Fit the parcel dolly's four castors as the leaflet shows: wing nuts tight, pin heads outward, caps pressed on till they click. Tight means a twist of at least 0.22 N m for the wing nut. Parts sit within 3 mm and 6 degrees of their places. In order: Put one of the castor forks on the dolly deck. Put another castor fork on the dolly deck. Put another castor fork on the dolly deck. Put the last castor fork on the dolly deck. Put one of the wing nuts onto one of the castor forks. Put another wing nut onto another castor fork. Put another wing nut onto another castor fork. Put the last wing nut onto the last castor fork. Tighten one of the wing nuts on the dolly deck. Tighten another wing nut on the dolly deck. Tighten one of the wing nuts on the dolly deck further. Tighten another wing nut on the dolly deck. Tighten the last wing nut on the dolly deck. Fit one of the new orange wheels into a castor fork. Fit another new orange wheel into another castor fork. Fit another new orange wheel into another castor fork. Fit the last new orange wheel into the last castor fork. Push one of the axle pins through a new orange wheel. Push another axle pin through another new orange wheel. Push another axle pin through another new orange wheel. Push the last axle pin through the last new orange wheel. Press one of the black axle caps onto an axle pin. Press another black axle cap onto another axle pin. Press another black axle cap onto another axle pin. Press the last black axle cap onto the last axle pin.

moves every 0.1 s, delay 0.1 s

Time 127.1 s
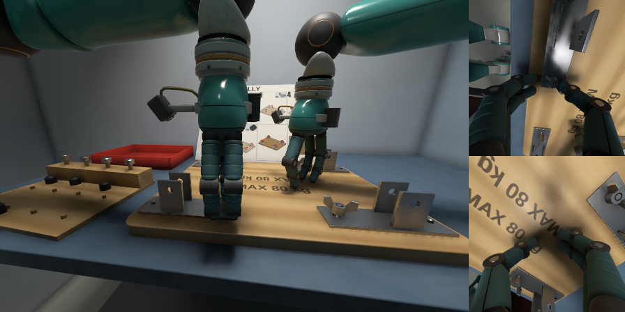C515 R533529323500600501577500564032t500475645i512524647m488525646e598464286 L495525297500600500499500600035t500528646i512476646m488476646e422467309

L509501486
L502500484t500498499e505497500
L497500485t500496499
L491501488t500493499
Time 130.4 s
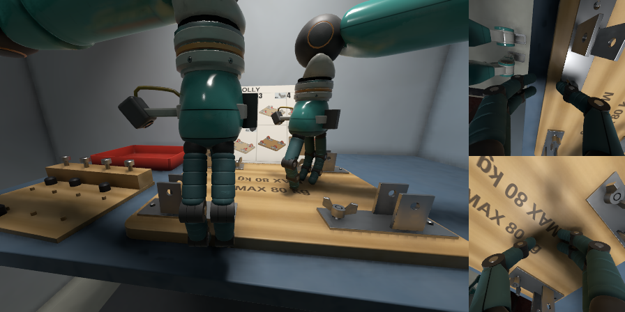C515 R533529323500600501577500564033t500473645i512525647m488523647e597465286 L492526289500600500499500600029t500522644i512476646m488476646e420467308

Rm500505501 L495501516t500503501
L501501517t500505501
Rt500497502 L507501516t500506501
Rm500505502 L512501511t500508502
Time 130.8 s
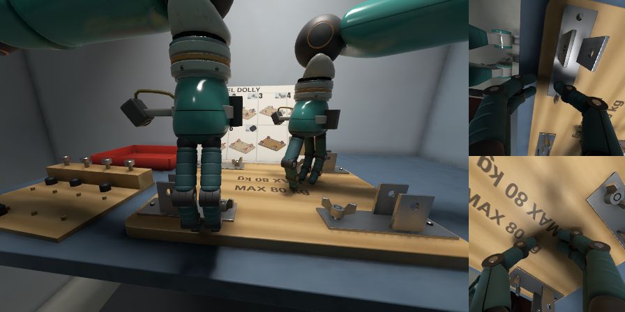C515 R533529323500600501577500564033t500474645i512525647m488524646e597465286 L490526295500600500499500600027t500519644i512476646m488476646e417467307

Rm500505502 L517501507t500510503
L519503500t500509503
L517503494t500507502
L512501489
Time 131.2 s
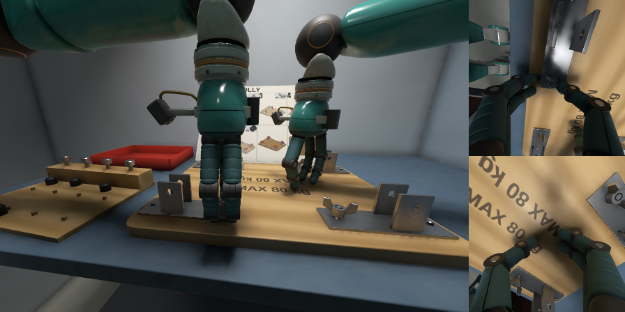C515 R533529323499600501577500564032t500475646i512525647m488525647e598465286 L495526298500600500499500600035t500528646i512476646m488476646e422467309

Rt500495501 L506500485
L500501485t500497499
L495501486t500495499
L490501489t500493499
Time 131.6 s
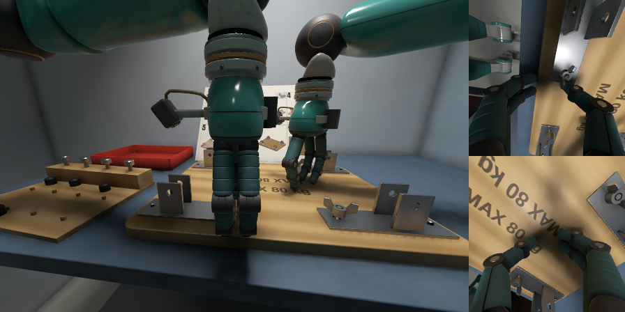C515 R533529323500600501577500564033t500475645i512525647m488525647e598465286 L498527292500600500499500600040t500533647i512476646m488476646e426468309

L484501493t500492498
L480501499500504501500t500492498
L480501505500510500500t500494499
L484501512500513500500t500496500
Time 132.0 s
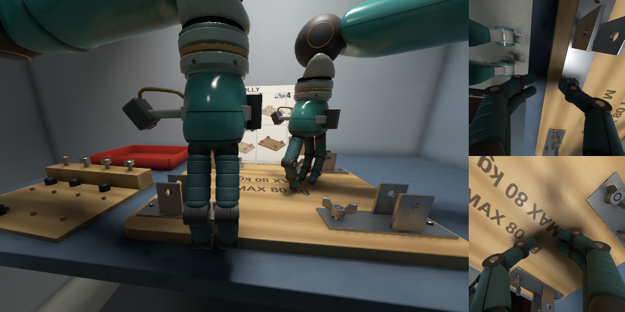C515 R532529323499600501577500564033t500474645i512525647m488524646e597465286 L493527289500600500502500600033t500526645i512476646m488476646e421468308

L488501516500514501500t500499500
L494501518500514501500t500502501
L500502518499514501500t500504501
Rm500506502 L506502516500515500500t500506501
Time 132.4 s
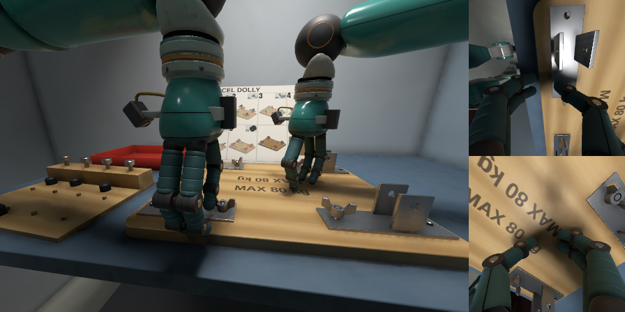C515 R533529323499600501577500564033t500474645i512525647m488524646e598465286 L488527294500600500523500597027t500519644i512476646m488476646e415467307

Rt500497502 L510501511500515500500t500507502
L510501507500511500500t500509502
L506501503t500510502
L502501501t500509502
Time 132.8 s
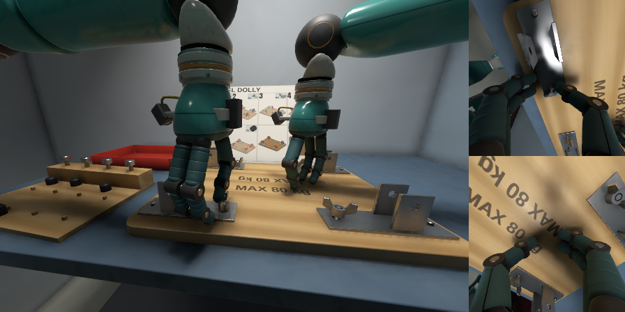C515 R533529323500600501577500564033t500475646i512525647m488525647e598465286 L490527299500600500542500591029t500521644i512476646m488476646e417468307

Rt500496501 L500501501
Rm500505501 Lt500504501
hold
Lt500501500
